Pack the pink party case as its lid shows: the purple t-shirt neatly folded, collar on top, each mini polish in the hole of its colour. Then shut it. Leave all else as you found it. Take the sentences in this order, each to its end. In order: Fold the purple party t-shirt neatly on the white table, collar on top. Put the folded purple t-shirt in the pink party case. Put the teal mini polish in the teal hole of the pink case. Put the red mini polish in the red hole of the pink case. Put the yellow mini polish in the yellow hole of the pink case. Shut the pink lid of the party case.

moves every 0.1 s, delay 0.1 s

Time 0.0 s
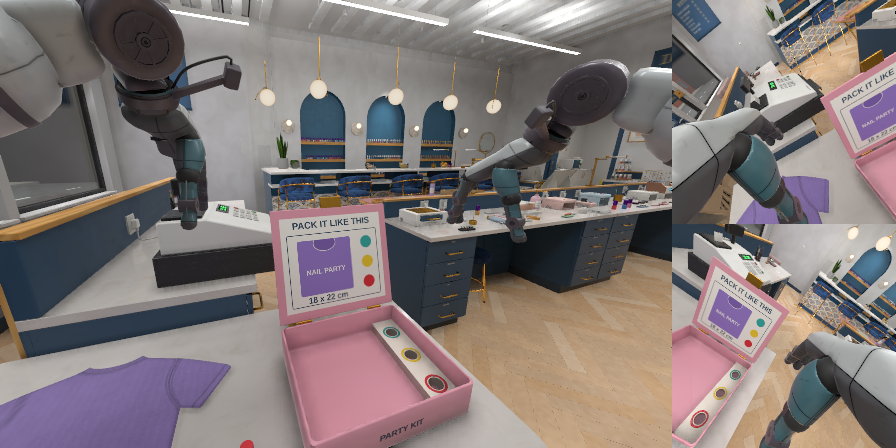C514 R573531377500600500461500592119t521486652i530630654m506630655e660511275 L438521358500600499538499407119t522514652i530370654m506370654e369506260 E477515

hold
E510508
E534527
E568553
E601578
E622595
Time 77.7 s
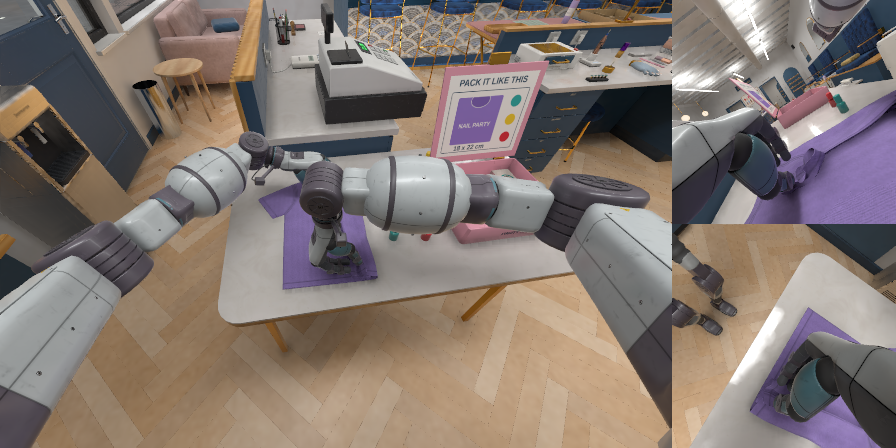C549 R507642339565576507425565493018t521539653i530577655m506577654e601578325 L489642411548587505413549488022t521463653i530421655m506420654e398592308 E495550

R491492500500500504500t500499500i500501500m500501500 L492492499500500502500t500501500i500499500m500499500
R491492499500500504500t500497500i500504500m500504500 L493492499t500504500i500496500m500496500
R493492499500500503500t500499500i500501500m500501500 L493492499499500502500t500501500i500499500m500499500
R495491499499500503500t500496500i500504500m500504500 L494491500t500504500i500496500m500496500
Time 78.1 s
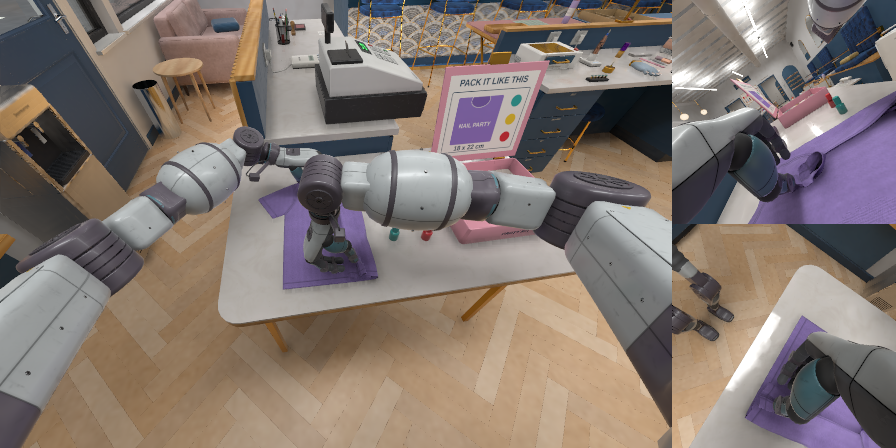C549 R504638339561579507421561493023t521536653i530580655m506580654e601577325 L486639410546588505412547488028t521466653i530418655m506417654e395590308 E495550

R496491500499500503500t500499500i499500500m500500501 L496490501500500501500t500501500i500499500m500499500
R498492500499500505500t500496500i500503500m500503500 L498491501500500502500t500504500i500496500m500497500e495490503
R501492500500500507500t500499500i500501500m500501500 L500491501500500504500t501501500i500499500m501500500
R503492500499500509500t500496500i500504500m500504500 L502491502499500505500t501504500i500496500m500497500
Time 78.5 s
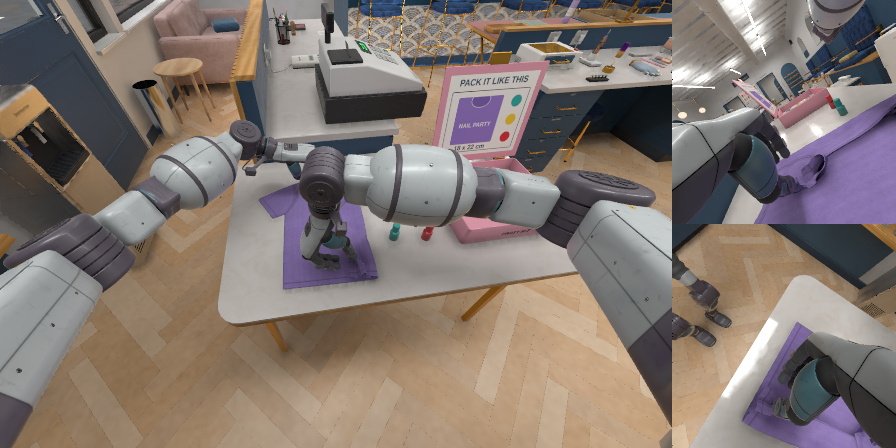C549 R503634339554584506417555492029t521533653i530582655m506583654e604577324 L485634411543590505410543488033t521469653i530415655m506415654e393586308 E495550

R504491500499500509500t501500500i500501500m500501500 L504492502499500506500t500501500i500499500m500499500
R505492501499500509500t500497500i500503500m500503500 L504492503499500506500t500504500i500496500m500496500
R505492501499500509500t501500500i501500500m500500499 L505491504500500506500t500501500i500499500m500499500
R505492501499500509500t500496500i500503500m500503500 L506491504500501505500t500504500i500496500m500496500
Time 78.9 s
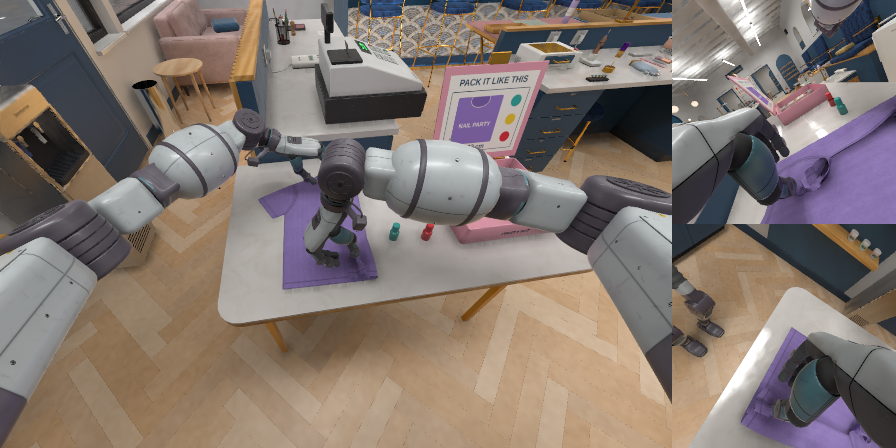C549 R504632339545589505411545491033t521532653i530585655m506585654e612577319 L486632412536593504408536487039t521471653i530412655m506412654e394581311 E495550

R506491501499500509500t500499500i500501500m500501500 L507491504500501505500t500501500i499500500m500499500
R507491501499500509500t500496500i500504500m500504500 L508491506500500505500t500504500i500497500m500496500
R508491501499500509500t500499500i500501500m500501500 L509491506499500506500t500501500i500499500m500499500
R509492501499500509500t500496500i500503500m500503500 L510491506499500506500t500504500i500496500m500496500
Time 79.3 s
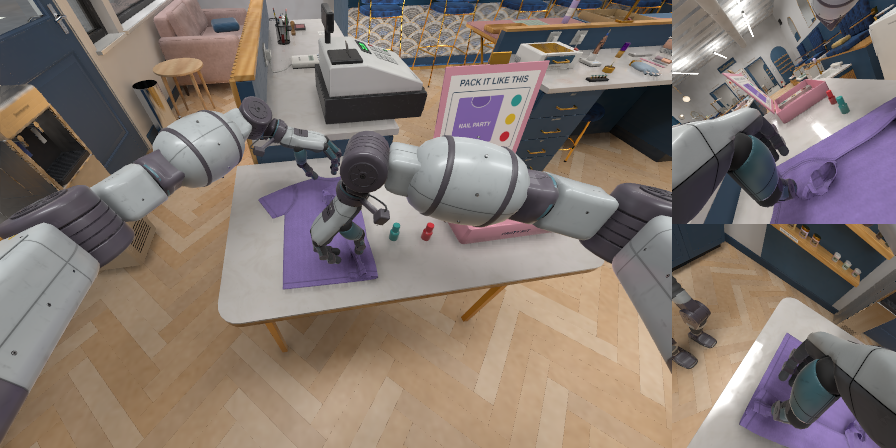C549 R506628339533594504406533491038t521529653i530588655m506588654e620577314 L489628414529596503405529488044t521474653i530410655m506409655e397577315 E495550

R510492502499500508500t500499500i499500500m500500501 L511490507500500506500t500501500i500499500m499500500
R511491501499500508500t500496500i500504500m500504500 L513491507500500505500t500504500i500497500m500497500
R511491502499500509500t500499500i500501500m500501500 L513491508500500505500t500501500i500499500m500499500e515484512
R513492502499500509500t500496500i500504500m500504500 L514491508499500505500t500503500i500497500m500497500
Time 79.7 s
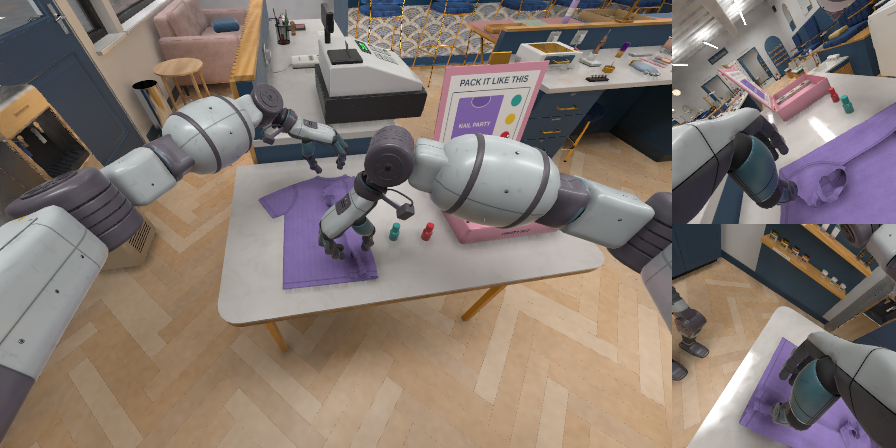C549 R509625340521598503403521490044t521526653i530590655m506590654e628576307 L493625417522598502403522488049t521477653i530407655m506407655e403571320 E495550

R514491502498500509500t500499500i500499500m500501500 L516489509500501506500t500501500i500499500m500499500
R515491501499500509500t500496500i500503500m500503500 L517491509500501506500t500502500i500498500m500498500
R516491502499500509500t501500500i501500500m500500499 L518490509500500506500i500500499m500499500
R517490502499500509500t500497500i500504500m500503500 L519490510499500506500t500502500i500499500m500498500
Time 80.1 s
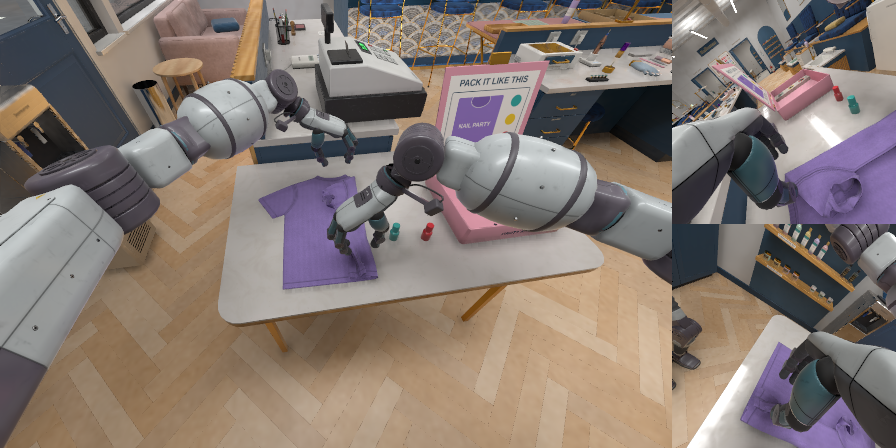C549 R515621340509600501401509490048t521524653i530592655m506592654e637575299 L500621421514599501402514489052t521478653i530405654m506405655e412565324 E495550

R517491503499500509500t500497500i500504500m500503500e520492480 L519490510500500505500i500499500m500499500
R513493502499500506500 L515493507500500504500
Rm500502500
R500500500 L500500501
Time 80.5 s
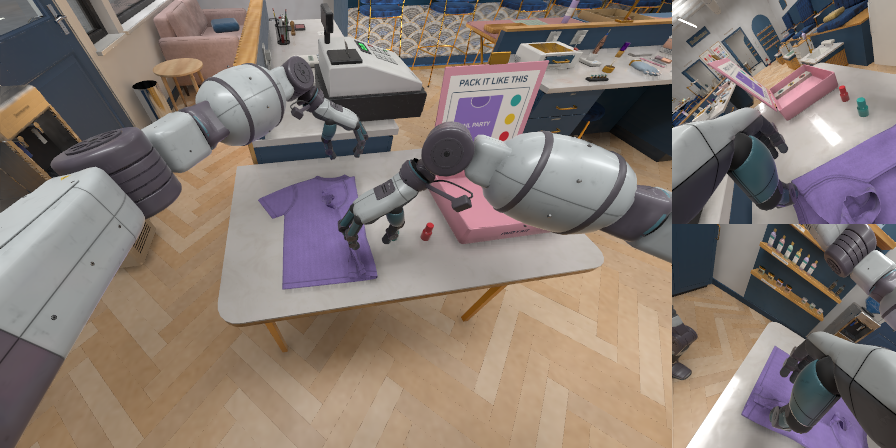C549 R519618341500600500401500490054t521521653i530596655m506595654e642573294 L505618424508600501401508489054t521479653i530405654m506404655e419561328 E495550

hold
hold
R498500499 L497504497
R496501499 L494508493500500501500
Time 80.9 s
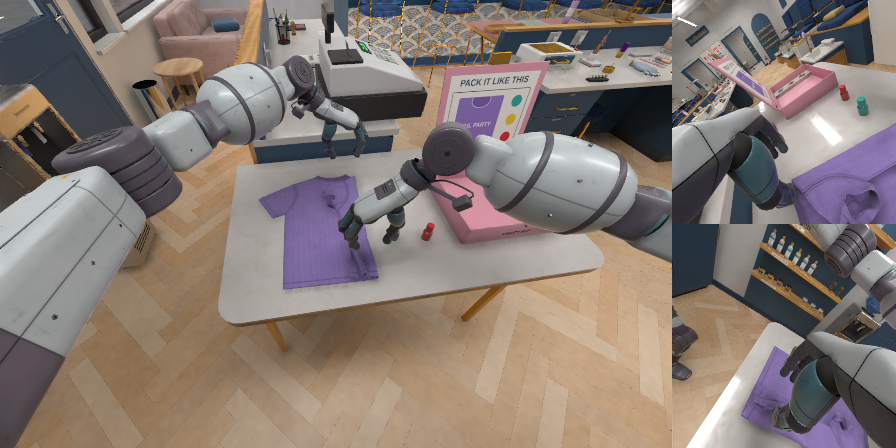C549 R519618341500600500401500490054t521521653i530596655m506596654e642573294 L505619423509600501401509489054t521479653i530405654m506404655e419561327 E495550

R494502499 L491512490
R492502499 L490512490500500501500e485502496
R492502499 L489514490499500502500
R492501499i500499500m500499500 L490512490
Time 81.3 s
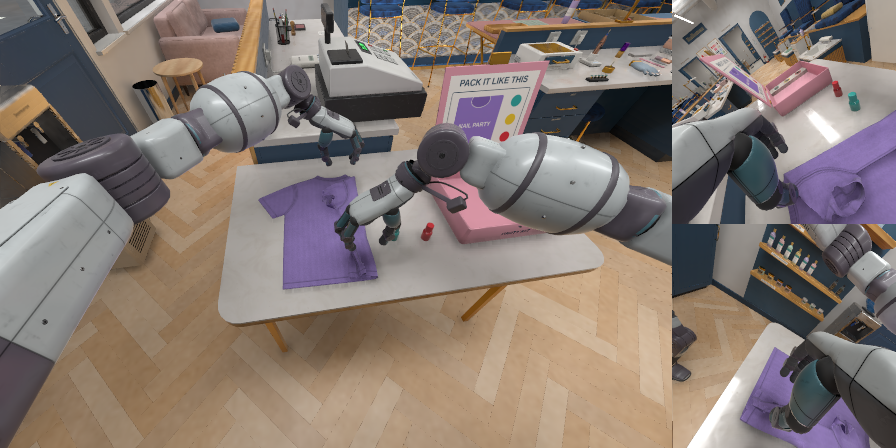C549 R516619340500600500401500490054t521521653i530596655m506596654e641574295 L501624419506600501401506489054t521479653i530405654m506404655e413563326 E495550

R493502499 L490514489499501502500
R492502499 L490514489500501502500
R491502499 L491514489500501502500
R490502499t500501500 L490515490500500502500
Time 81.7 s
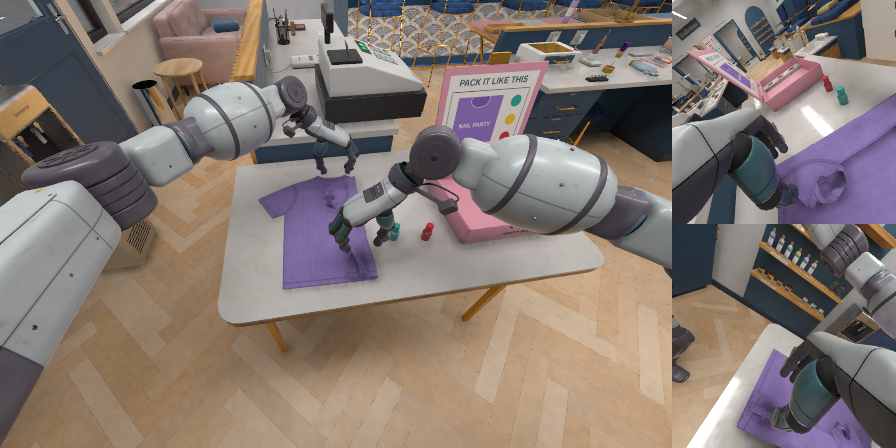C549 R513620340500600500401500490054t521521653i530595655m506595654e638575297 L497629415503600501401503490054t521479653i530405654m506404655e408565323 E495550

R489502498i500499500 L492515491499500502500
R489502498 L493515492499500502500
R490502499 L495515493500501502500
R489503499 L495515494
